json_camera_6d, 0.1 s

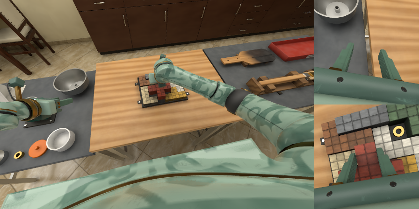R 7 -128 651, -10 0 99, 98 -17 10, 40. L -404 -17 497, 3 -24 97, 100 5 -2, 50. Base. Camera 574, 0 -51 -86
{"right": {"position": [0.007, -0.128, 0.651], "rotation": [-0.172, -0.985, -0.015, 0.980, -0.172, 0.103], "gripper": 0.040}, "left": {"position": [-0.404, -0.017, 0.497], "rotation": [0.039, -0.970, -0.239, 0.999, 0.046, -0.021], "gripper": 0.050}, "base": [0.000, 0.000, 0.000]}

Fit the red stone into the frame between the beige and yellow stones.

{"right": {"position": [0.007, -0.125, 0.653], "rotation": [-0.172, -0.985, -0.011, 0.980, -0.172, 0.103], "gripper": 0.025}, "left": {"position": [-0.404, -0.017, 0.496], "rotation": [0.040, -0.970, -0.239, 0.999, 0.046, -0.020], "gripper": 0.050}, "base": [0.000, 0.000, 0.000]}
